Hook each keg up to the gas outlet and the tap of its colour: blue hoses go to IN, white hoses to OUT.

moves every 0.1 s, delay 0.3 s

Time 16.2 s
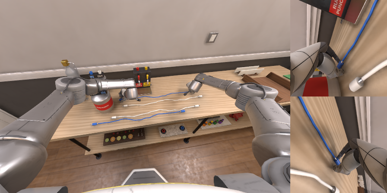C548 R614663418556582514483495598013t515529634i516570635m507547580r490544571e615576317 L449663390442582495516505401014t515471634i517430635m507453580r489457571e421575325

Rt501508499i500495500 Lt502492499i501505500
Rt501509499i500495500 Lt502491499i501505500
Ri500499500 Lt502490499i500504500
Rt502514496i502490496m500500499r500500499 Lt502489497i501506498
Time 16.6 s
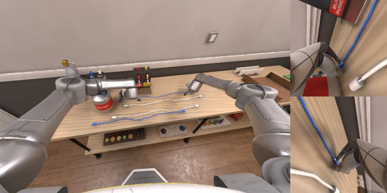C547 R614662419556582514484495599009t515530635i517564636m507547580r490544571e615576317 L449663390442582495516505401010t515470635i517436636m507453580r489457571e421575325

Rt503524492i504480492m500500496r500500497 Lt503478493i503516493m500500497r500500497
Rt504533487i505473487 Lt504468488i505525488
Rt504532488m500500496r500500497 Lt504465487i504525488m500500496r500500497
Rt504532488m500500497r500500497 Lt504466487m500500497r500500497
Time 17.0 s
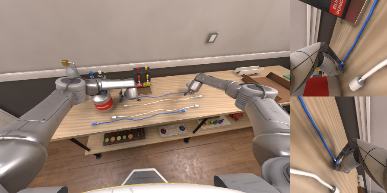C547 R614662419556582513484495599007t515531635i517561636m507547580r490544571e615576317 L449663390442582494516505401007t515469636i517439636m507453580r489457571e421575325

Rt504532488m500500497r500500497 Lt504466487m500500497r500500497
Rt504532488m500500497r500500497 Lt504467487m500500497r500500497
Rt504532488m500500497r500500497 Lt504467487m500500497r500499497
Rt504532488m500500497r500501497 Lt504467487m500500497r500499497
